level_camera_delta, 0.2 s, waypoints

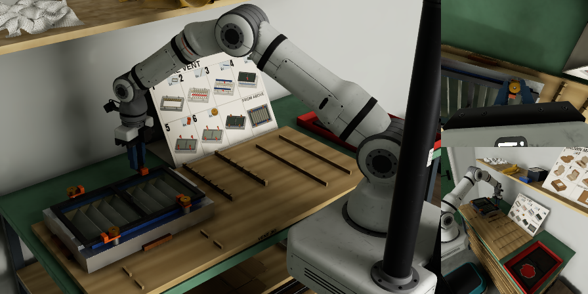R -237 784 1363, 0 100 0, 51 0 86, 23. Camera 886, -1 48 88, 100 1 0

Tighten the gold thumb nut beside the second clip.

R502500501500555500477
